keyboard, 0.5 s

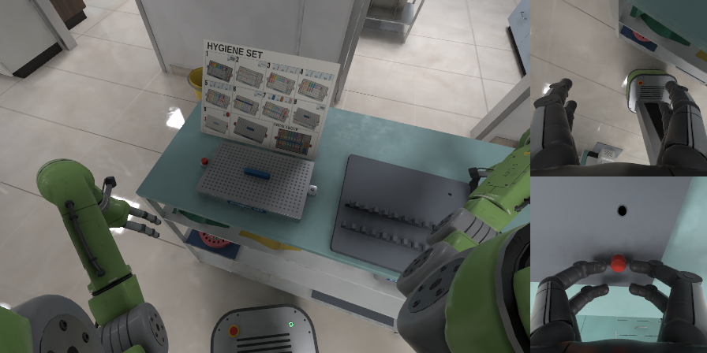R 634 669 344, 10 99 -3, 23 0 97, 28, tips 19 -22 131, 18 22 130, -18 22 131, -18 -22 131. L -368 649 244, 0 100 0, 100 0 10, 126, tips 18 74 147, 18 -74 147, -18 -74 147, -18 74 147. Base. Head -6 57. Camera 1553, 0 84 54, 100 0 0

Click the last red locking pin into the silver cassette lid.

R> f4 x6 thumb 0 5 0 index 0 -3 0 middle 0 -3 0 ring 0 4 0
